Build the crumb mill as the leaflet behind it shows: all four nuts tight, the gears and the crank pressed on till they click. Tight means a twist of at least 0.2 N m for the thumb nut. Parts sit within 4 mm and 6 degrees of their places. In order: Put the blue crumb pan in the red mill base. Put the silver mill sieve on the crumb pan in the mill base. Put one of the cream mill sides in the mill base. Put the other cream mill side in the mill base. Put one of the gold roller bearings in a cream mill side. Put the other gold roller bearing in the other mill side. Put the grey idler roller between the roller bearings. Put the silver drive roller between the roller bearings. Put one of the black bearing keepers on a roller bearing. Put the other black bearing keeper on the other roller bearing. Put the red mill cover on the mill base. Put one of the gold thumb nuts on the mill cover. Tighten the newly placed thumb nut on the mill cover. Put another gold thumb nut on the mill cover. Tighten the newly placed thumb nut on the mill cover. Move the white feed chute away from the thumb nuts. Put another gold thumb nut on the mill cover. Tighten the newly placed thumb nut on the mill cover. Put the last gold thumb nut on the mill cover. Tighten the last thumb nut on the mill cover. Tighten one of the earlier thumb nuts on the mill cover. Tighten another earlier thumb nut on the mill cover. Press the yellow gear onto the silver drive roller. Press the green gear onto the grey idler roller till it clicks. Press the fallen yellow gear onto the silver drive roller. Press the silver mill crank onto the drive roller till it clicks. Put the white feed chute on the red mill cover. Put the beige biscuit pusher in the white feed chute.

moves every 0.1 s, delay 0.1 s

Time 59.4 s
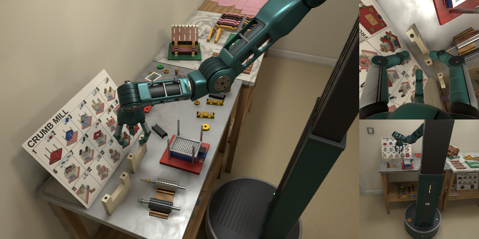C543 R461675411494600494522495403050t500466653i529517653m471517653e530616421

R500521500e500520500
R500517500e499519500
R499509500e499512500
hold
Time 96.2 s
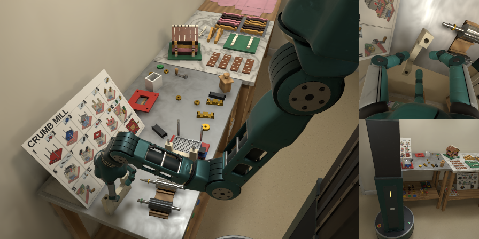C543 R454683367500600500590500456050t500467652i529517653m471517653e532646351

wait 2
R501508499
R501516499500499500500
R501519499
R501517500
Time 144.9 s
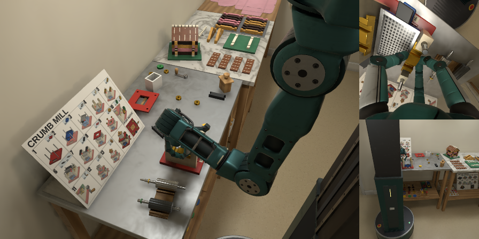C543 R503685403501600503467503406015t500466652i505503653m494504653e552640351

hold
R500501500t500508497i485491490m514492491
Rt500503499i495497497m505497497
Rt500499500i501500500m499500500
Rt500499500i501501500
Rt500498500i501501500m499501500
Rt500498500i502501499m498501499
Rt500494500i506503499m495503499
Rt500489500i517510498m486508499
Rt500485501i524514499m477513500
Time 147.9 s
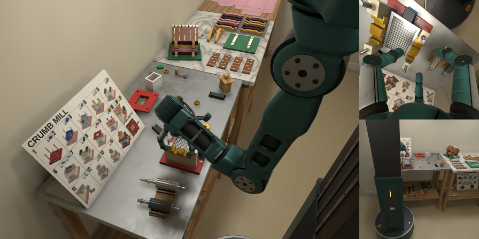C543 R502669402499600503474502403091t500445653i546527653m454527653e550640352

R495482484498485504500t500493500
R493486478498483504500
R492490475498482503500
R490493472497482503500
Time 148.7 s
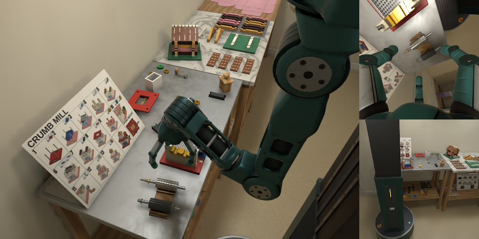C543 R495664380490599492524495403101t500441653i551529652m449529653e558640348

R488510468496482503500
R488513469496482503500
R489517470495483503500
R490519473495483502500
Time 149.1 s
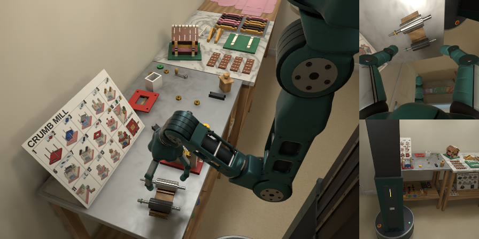C543 R490669365490598484550491414102t500441653i551529652m449529653e562640347

R492521478496484502500
R493522482496486502500
R495522487496488501500
R497521492497490501500
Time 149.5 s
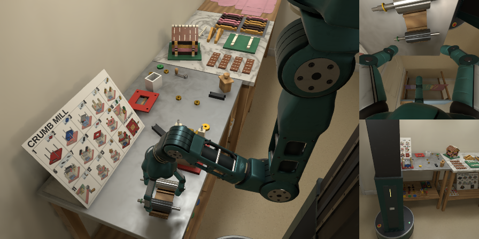C543 R487679357493597476567487427102t500441653i551530652m449529653e565640346

R499518496498492501500
R499513498498494501500
R499507500499497501500
hold
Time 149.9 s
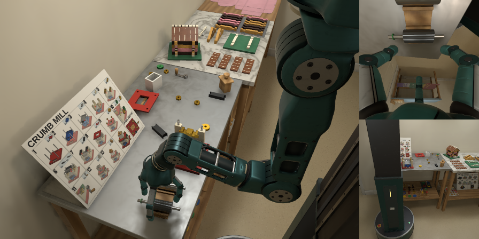C543 R486685356494596473574486434102t500441653i551530652m449529653e566640346

hold
hold
hold
R501508500
R502516501500499500500
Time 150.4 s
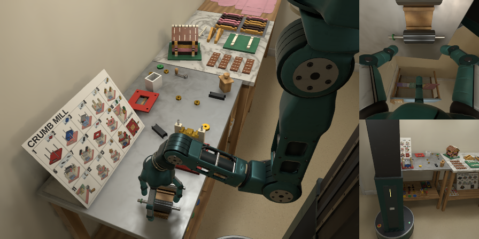C543 R487686356494596473574486434102t500441653i551530652m449529653e567640346

R502519501
R501517500
R500514500
R500510500
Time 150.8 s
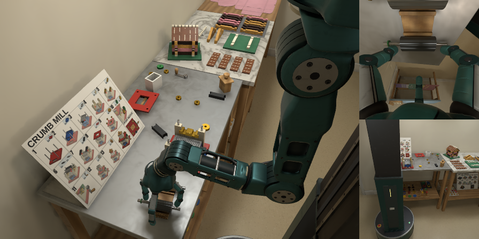C543 R487693356494596473575486435102t500441653i551530652m449529653e568640345

R500506500
hold
hold
Rt500503500i497498500m502499500
Rt500509500i492496500m507496500
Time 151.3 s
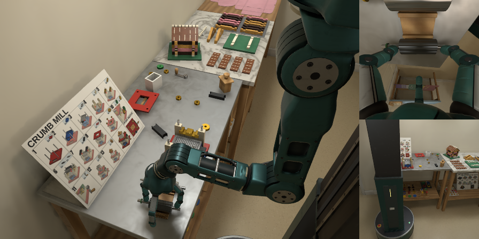C543 R487695356494596473575486435101t500442653i551529652m449529653e568640345

Rt500512500i489494500m510494500
Rt500510500i489494500m510494500
Rt500499500i499499500m501500500
Rt500505499i492495499m506497499
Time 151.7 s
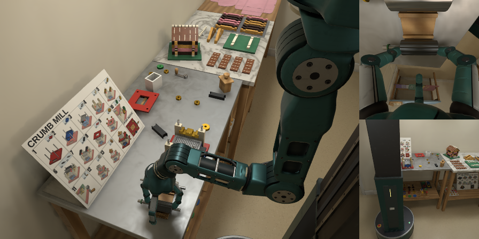C543 R487695356494596473575486435084t500449653i544526652m459524653e568640345

Rt500513498i483490497m513492497
Rt500518497i478488496m519489496
hold
Rt500522496i476486494m512493497
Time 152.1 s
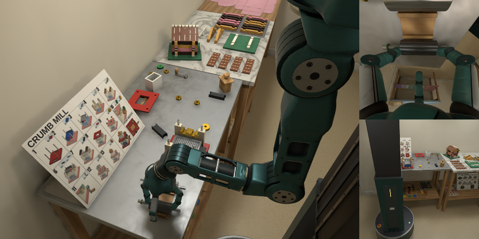C543 R487695356494596473575486435072t500449652i543525652m473516650e568640345

Rm506496498
hold
R500499500
R500498500
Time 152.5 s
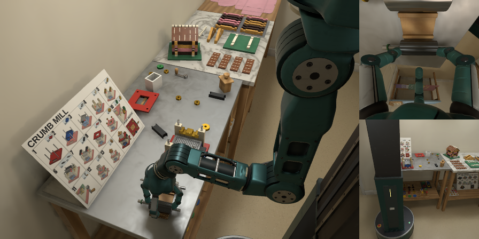C543 R487695356494596473575486435065t500450652i543525652m480511647e568640345

R500495500
R500489500
R500482500
R500474501
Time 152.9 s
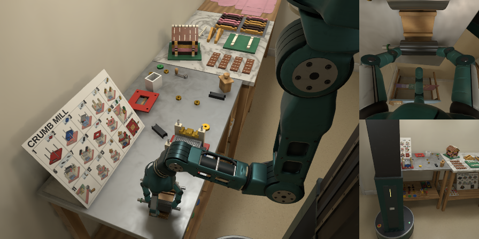C543 R487691356494596473574486435065t500450652i543525652m480511647e568640345

R501470502501502500500
R503473506501505500500
R505479511501509500500
R507481516501513500500
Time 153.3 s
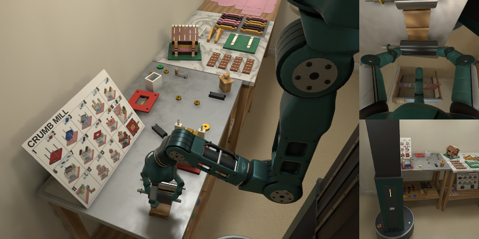C543 R488678359491596475568487427065t500450652i543525652m480511647e567640345

R509481518501515499500
R510482519501517499500
R510484519501518500500
R510486519500518500500
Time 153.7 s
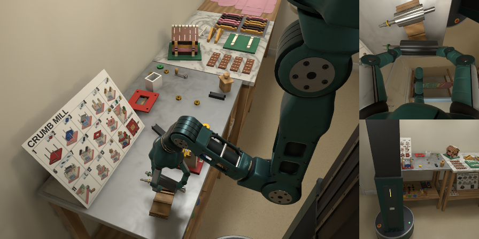C543 R492671368485597479546488412065t500450652i543525652m480511647e567640345

R510487519500517500500i476485494
R509488519500517500500
R509489518500518500500
R508490518500518500500
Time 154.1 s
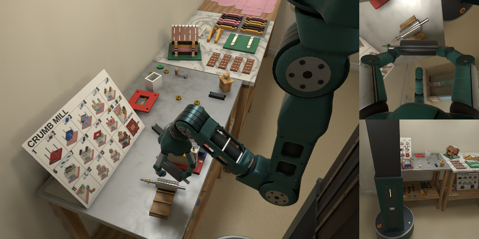C543 R496666376479596483521487403065t500450652i543525652m480511647e565640344

R507491518500518500500i476485494
R507492519500518501500i476485494
R506493519500518501500i476485494
R505494519499517501500i476485494
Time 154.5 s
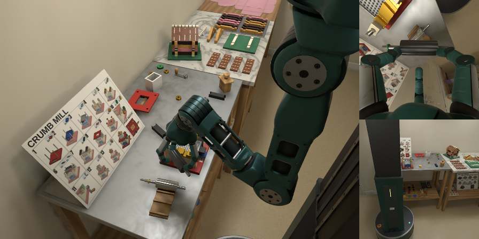C543 R499663384474596488498487401065t500450652i543525652m480511647e562640345

R505495520499517502500i476484494
R504496521499518502500i476484494
R503497522499518502500i476484494
R502497524500517503500i476484494
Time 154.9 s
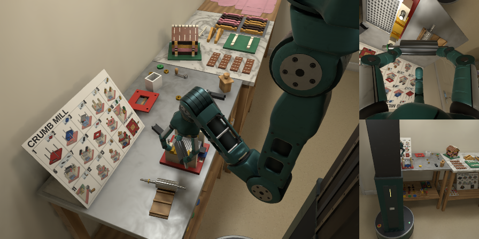C543 R500662393468595493472484405065t500450652i543525652m480511647e558640347

R502498525500517503500i476484494
R501499527500518503500i476484494
R501501528500517504500i476484494
R501502528501516504500i476484494
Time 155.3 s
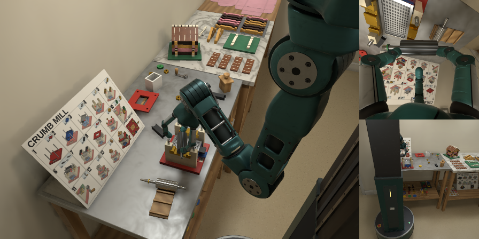C543 R500662405462592502450481416065t500450652i543525652m480511647e554640351

R500504528501515504500i476484494
R500505526501513504500i476484494
R500508522501511503500i476484494
R500510519501509503500i476484494
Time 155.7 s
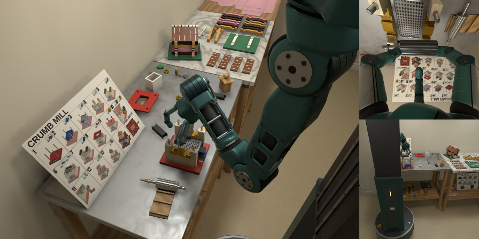C543 R500665417458590511435478427065t500450652i543525652m480511647e552640354

R500512515501507502500i476484494
R500513509501504501500i476484494
R500512504501502501500i476484494
R501507501i476484494
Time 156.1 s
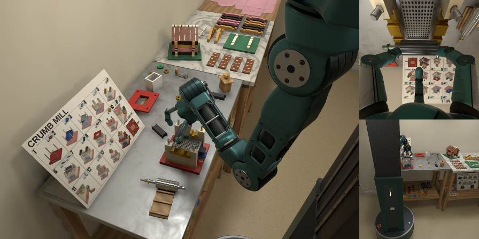C543 R500671421456589515431477432065t500450652i543525652m480511647e552640354

R501502500i476484494
Ri476484494
Ri476484494
Ri476484494
Ri476484494
Ri476484494
Ri477484494
Ri477484494
R500502500i477483494
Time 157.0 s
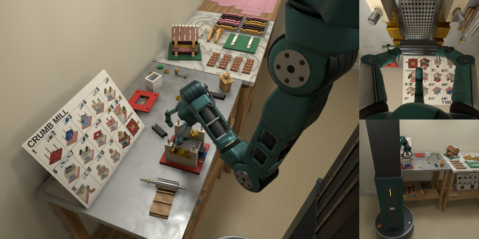C543 R500671421456589515431477432065t500450652i543525652m480511647e552640354

R501505500500499499500i477483494
R501506500i477483494
R501504500500499500500i477483494
Ri477483494
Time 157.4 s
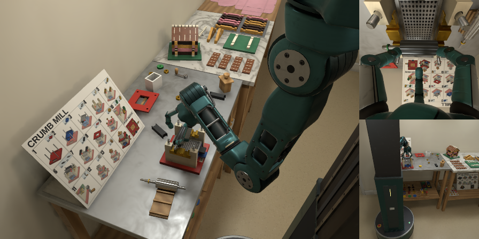C543 R500673422456589514431477431065t500450652i543525652m480511647e553640353

R501500499i477483494
R501501500i477483494
R500501500i477483494
R500501500i477483494
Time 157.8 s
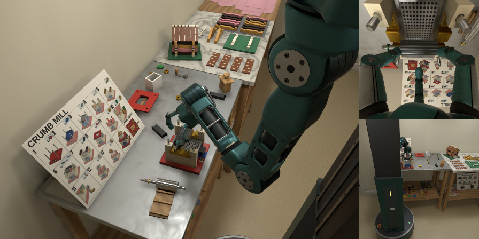C543 R500674422456589514431477431065t500450652i543525652m480511647e553640353

Ri477483494
Ri477483494
Ri477483494
Ri477483494
Ri477483494
Ri477483494
Ri477483494
Ri477483494
R500500499i477483494
R500500499500500499500i477483494
R500501499i477483494
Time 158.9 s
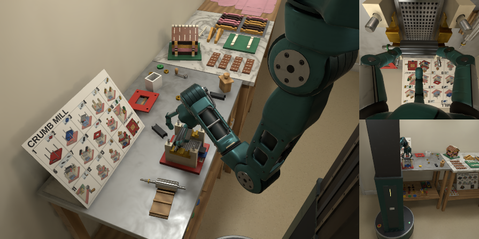C543 R500675421456589514431477431065t500450652i543525652m480511647e553640353

R500502500i477483494
R500503500i477483494
R501503500i477483494
Ri477483494
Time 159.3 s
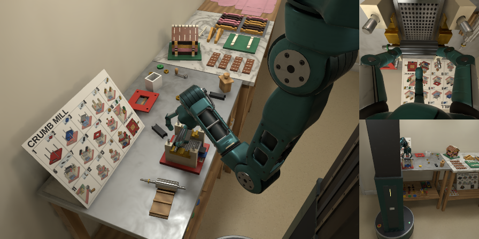C543 R500676421457589514431478431065t500450652i543525652m480511647e553640352

Ri477483494
Ri477482494
Ri477482494
Ri477482494
Ri477482494
Ri477482494
Ri477482494
R500500500i477482494
R500502500i477482494
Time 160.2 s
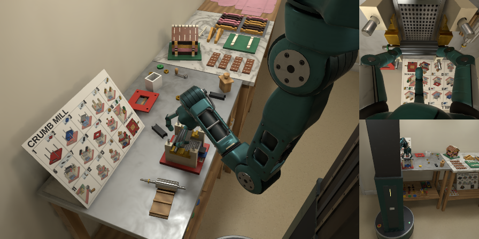C543 R500676421457589514431478431065t500450652i543525652m480511647e553640352

R500504499i477482494
R501505499i477482493
R500505500i476482493
Ri476482494
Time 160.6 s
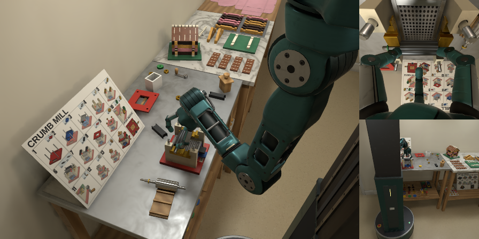C543 R500678421457589514431478431065t500450652i543525652m480511647e554640352

Ri477482494
Ri477482494
Ri477482494
Ri477482494
Ri477482494
R500500499t500515498i482486496
Rt500505499i494495499
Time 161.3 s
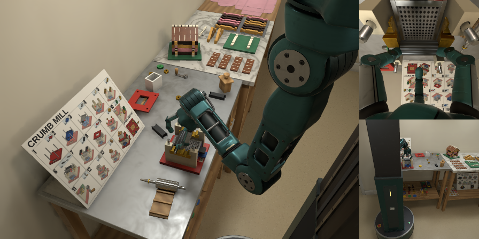C543 R500679421457589514431478431065t500450652i543525652m480511647e554640352

Rt500499500i501500500
R501500500t500499500i501501500m499501500
Rt500499500i502501500m498501500
Rt500499500i502501500m497502500
Rt500495500i505503500m492505502
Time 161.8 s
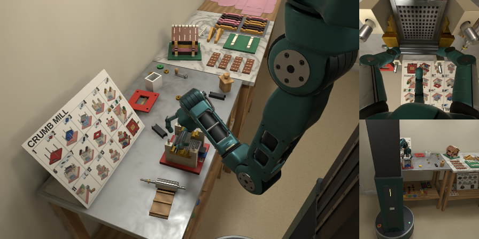C543 R500679421457589514431478431069t500447652i544526652m479512647e554640352

Rt500490500i510506500m482511504
Rt500489500i511506500m477513504
Rt500491500i511506500m481511503
Rt500493500i510506500m488507501
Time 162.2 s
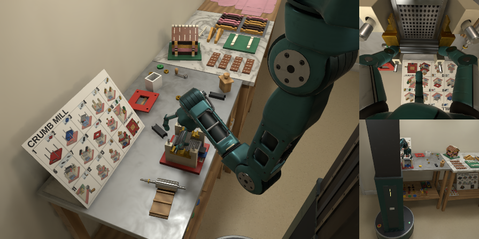C543 R500678422457589514431478431091t500441653i549528652m460523652e554640352

Rt500494499i510506499
Ri510506499
hold
R503503498t500496500i510506499
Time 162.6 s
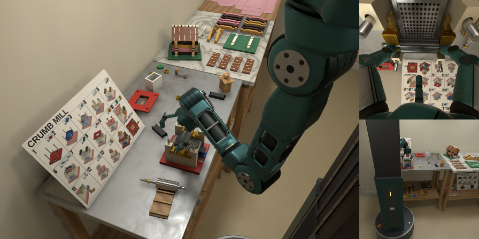C543 R499678422456589515431478431102t500438652i551530653m452528652e553640352

hold
Rt500497500i510506499
R503502498
R503493498
R503483497t500495500i513508498m497502500
R501475499500498500500t500499500i505503499
R499473500500496500500t500503500i495497500
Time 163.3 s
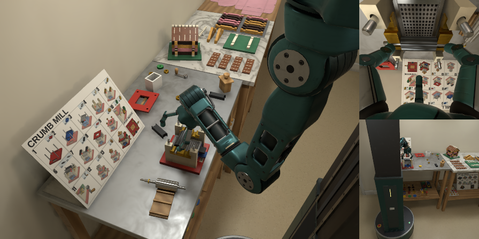C543 R500672421457589514432478430114t500434652i562536651m450529652e552640354

R498477499500492499500t500506500i491495501
R498483496499487497500t500506500i491495501
R498486492499484497500
R497488489499483497500
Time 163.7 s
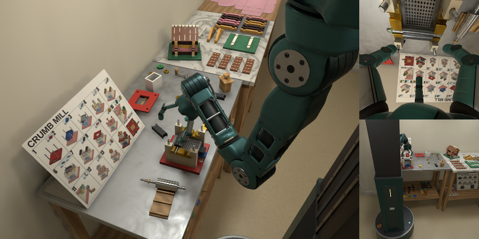C543 R500664420458590507442479421104t500440652i553531652m449529652e550639357

R497491486500483497500
R496493483500483496500
R496495482500483496500
R495497481500483497500
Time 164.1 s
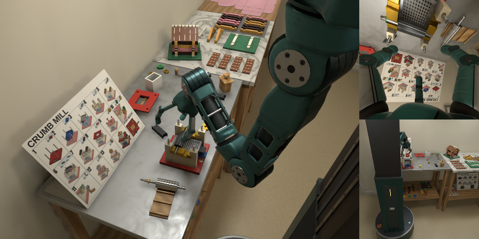C543 R499660413463593497463482409102t500441652i552530652m449529652e550639357

R495499480500482497500
R495501479501482497500
R495502479501483497500
R495503479501483497500
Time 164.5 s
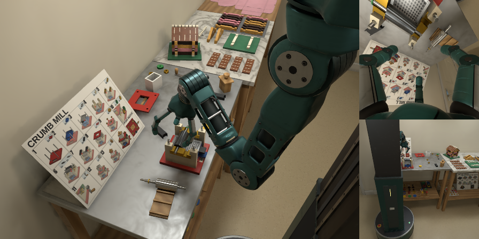C543 R496660403470595488490484402102t500441652i552530652m449529652e551640354

R495505478501483497500
R495507478501483497500
R494508478501483498500
R495509478502483498500
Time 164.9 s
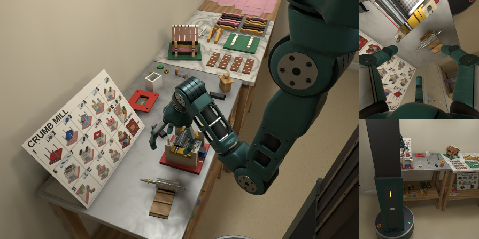C543 R494663393479596483515486402102t500441652i552530652m449529652e554640351

R495511479502483498500
R495513480502483498500
R495515480502483498500
R496516481503483498500
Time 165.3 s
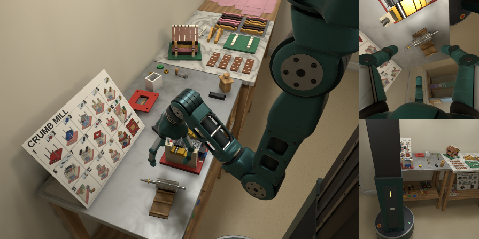C543 R493668385486597482537489408102t500441652i552530652m449529652e558640348

R496518483503483498500
R497519485502484499500
R497519487502485499500
R498519490502486499500
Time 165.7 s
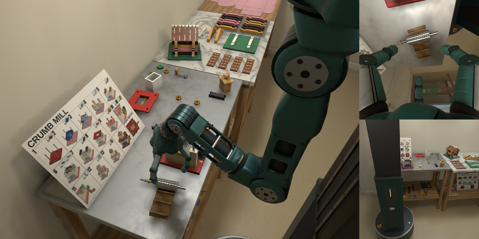C543 R491676378493598483559491420102t500441652i552530652m449529652e562640346

R499518493502488500500
R499516496502491500500
R499513498501493500500
R500511499501494500500
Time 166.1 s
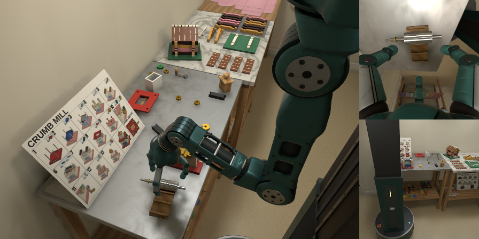C543 R491683375497599486571492430102t500441652i552530652m449529652e564640345

R500507500
hold
hold
hold
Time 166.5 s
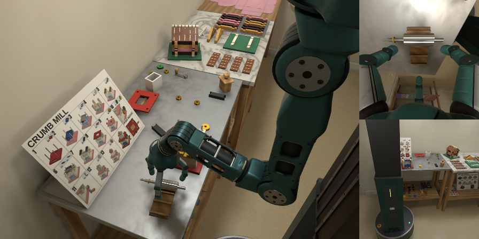C543 R491686375497599486574493433102t500441652i552530652m449529652e565640344

hold
R501508500
R501515500
R501517500
R500516501
